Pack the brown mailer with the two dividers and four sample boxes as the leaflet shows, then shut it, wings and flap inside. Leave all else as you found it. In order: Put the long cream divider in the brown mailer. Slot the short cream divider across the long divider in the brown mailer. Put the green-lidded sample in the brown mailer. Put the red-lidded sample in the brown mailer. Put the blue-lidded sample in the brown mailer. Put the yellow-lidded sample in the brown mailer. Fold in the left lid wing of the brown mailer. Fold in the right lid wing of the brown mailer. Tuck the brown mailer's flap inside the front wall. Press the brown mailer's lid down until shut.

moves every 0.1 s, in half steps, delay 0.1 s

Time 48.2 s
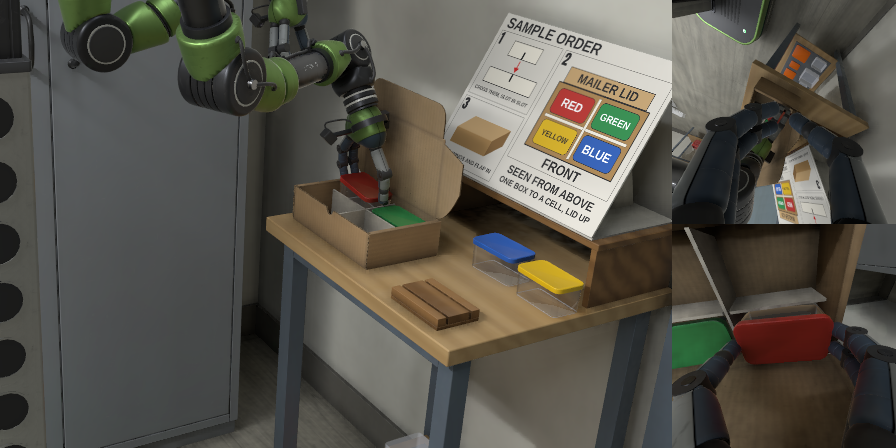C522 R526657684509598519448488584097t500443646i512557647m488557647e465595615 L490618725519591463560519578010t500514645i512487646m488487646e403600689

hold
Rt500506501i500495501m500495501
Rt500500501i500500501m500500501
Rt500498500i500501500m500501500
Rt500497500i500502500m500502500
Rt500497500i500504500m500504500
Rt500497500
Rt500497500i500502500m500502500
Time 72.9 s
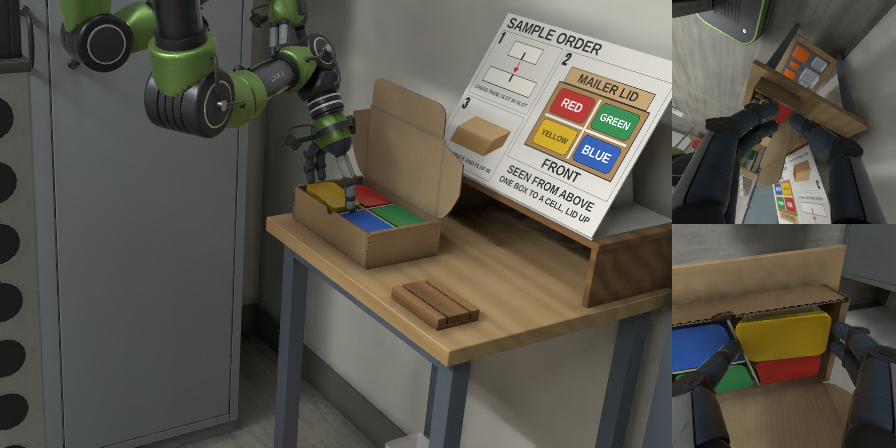C522 R511657674509598520448488585103t500441645i512561647m488561647e455600602 L490618725519591463560519578010t500514645i512487646m488487646e403600689

hold
R500492498
R500478498
R512460507497500495500
R532440521493500487500
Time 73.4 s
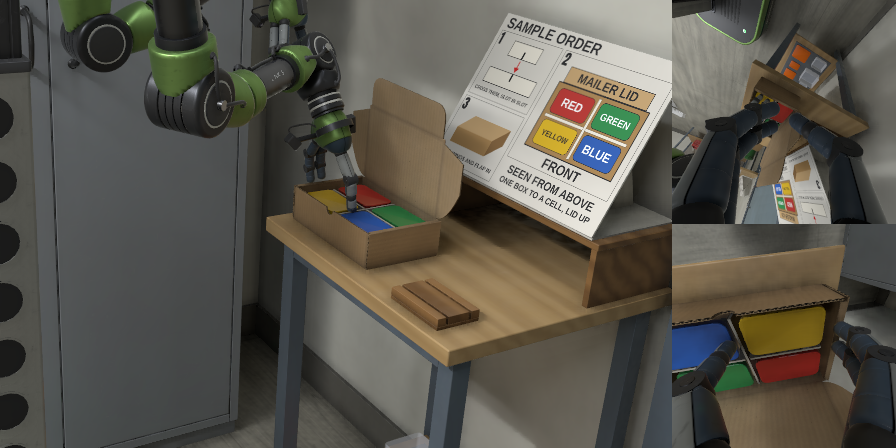C522 R511656674509598520448488585108t500437645i512562647m488562647e455600602 L490618725519591463560519578010t500514645i512487646m488487646e403600689

R545430532490500484500
R550432533489500482500
R540448527490500486500
R524468514
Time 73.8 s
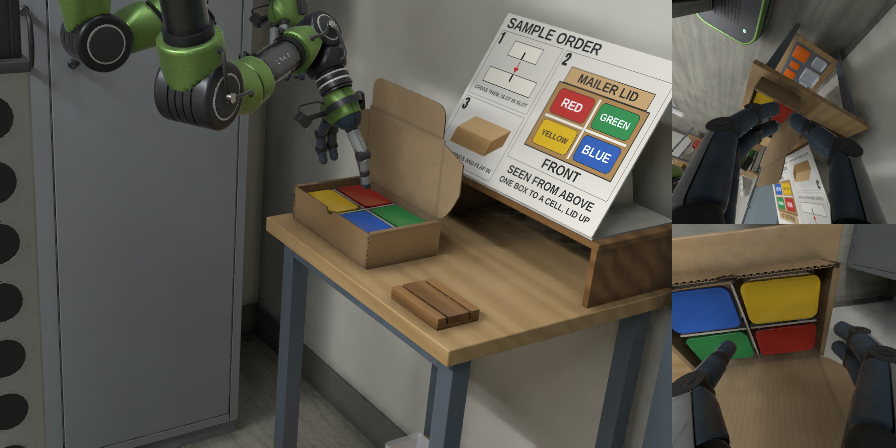C522 R517646678516597515447496585108t500437645i512562647m488562647e459598608 L490618725519591463560519578010t500514645i512487646m488487646e403600689

R510484506
R502494500500500498500
hold
hold
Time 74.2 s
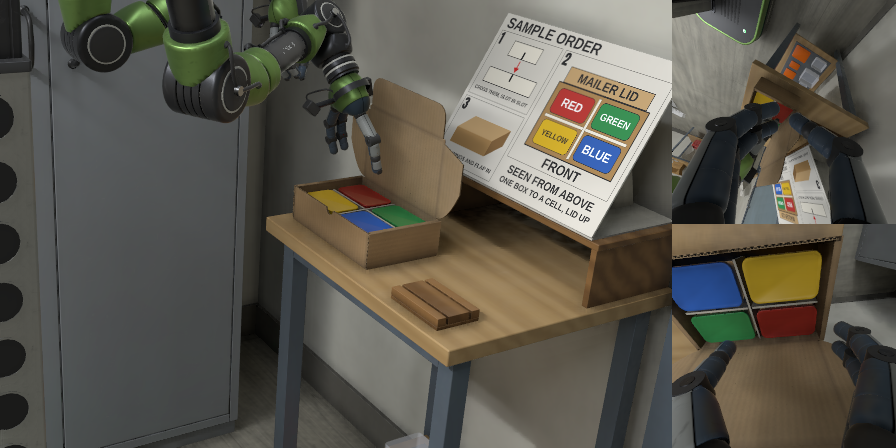C522 R520643680520597512447500585108t500437645i512562647m488562647e460597612 L490618725519591463560519578010t500514645i512487646m488487646e403600689

hold
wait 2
R514488476502488501500t500509500i500493500m500493500 L520502489t500509500i500491500m500491500
R533478450505476503500t500512500i500489500m500489500 L544506478t500512500i500488500m500488500
R553464423507462504500t500512500i500489500m500489500 L572510467
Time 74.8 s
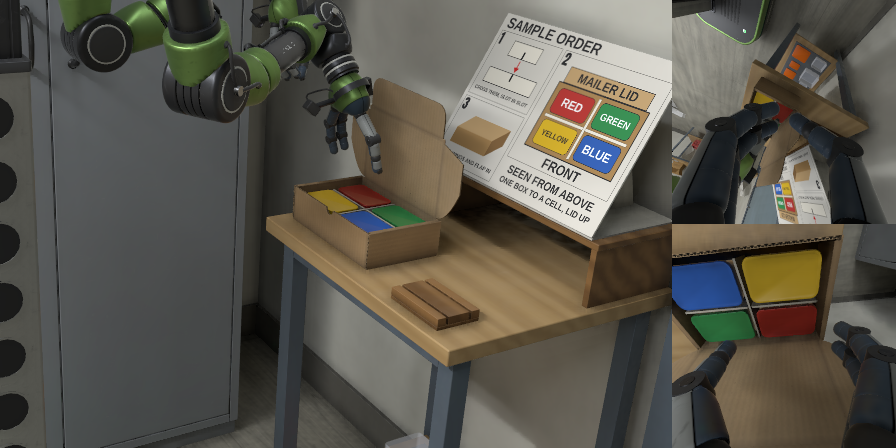C522 R521642680520597513446500584105t500439645i512560647m488560647e460597611 L491618725519591463560519578013t500516645i512485646m488485646e403600689

R567456405508454506500t500512500i500489500m500489500 L591512458
R574452394510448506500t500512500i500489500m500489500 L602514454
R578450392510446506500t500512500i500489500m500489500 L602516454
R578448392510444506500t500512500i500489500m500489500 L592514458
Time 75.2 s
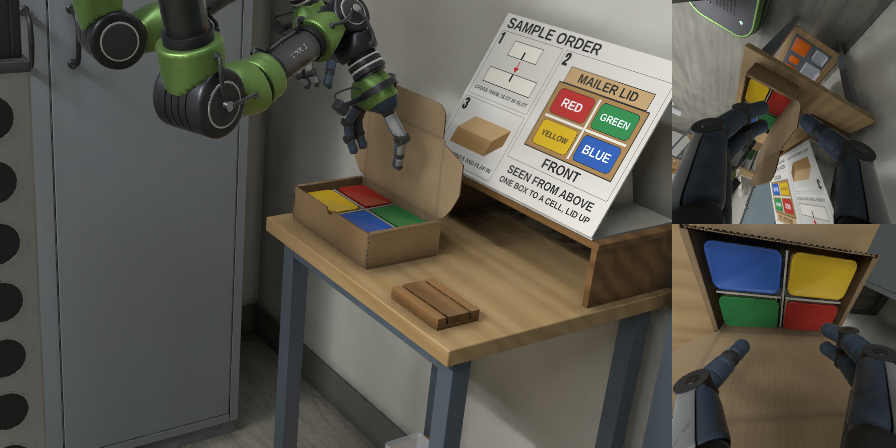C522 R530636667512597521428494569074t500455646i512546647m488546647e459600601 L504620719519591462560520578034t500526645i512475647m488475646e411599690

R578448392509444504500t500512500i500488500m500488500 L576510464
R578448392509444504500t500512500i500488500m500488500 L550506477
R579450397510442506500t500505500i500489500m500489500
R583456421514432507500t500505500i500494500m500494500 L507500494
